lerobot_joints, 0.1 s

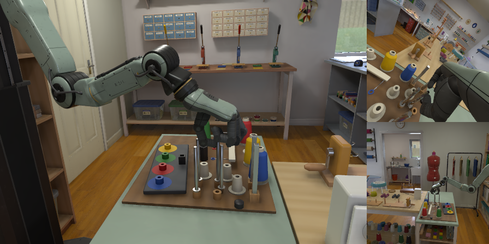R joints 12 25 86 12 -71 -17, 744 -84 1004, 8 0 -100, 99 9 8, 9, tips 22 36 128, 24 76 130, 8 53 89, -13 48 79. Torso joints 775. Camera 846 -699 1282, -30 90 -31, 95 30 -4
{"j1.pos": 12.3, "j2.pos": 25.0, "j3.pos": 85.8, "j4.pos": 11.9, "j5.pos": -71.0, "j6.pos": -17.2, "grip.pos": 8, "thumb_x.pos": 22.0, "thumb_y.pos": 36.0, "thumb_z.pos": 128.4, "index_x.pos": 23.6, "index_y.pos": 76.0, "index_z.pos": 130.4, "middle_x.pos": 7.7, "middle_y.pos": 52.8, "middle_z.pos": 89.3, "ring_x.pos": -13.2, "ring_y.pos": 48.5, "ring_z.pos": 79.4, "t1.pos": 775.2}

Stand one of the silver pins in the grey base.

{"j1.pos": 12.3, "j2.pos": 24.5, "j3.pos": 84.2, "j4.pos": 12.1, "j5.pos": -68.9, "j6.pos": -17.7, "grip.pos": 8, "thumb_x.pos": 22.0, "thumb_y.pos": 36.2, "thumb_z.pos": 128.4, "index_x.pos": 23.6, "index_y.pos": 76.3, "index_z.pos": 130.4, "middle_x.pos": 7.7, "middle_y.pos": 52.9, "middle_z.pos": 89.3, "ring_x.pos": -13.2, "ring_y.pos": 48.5, "ring_z.pos": 79.3, "t1.pos": 775.3}
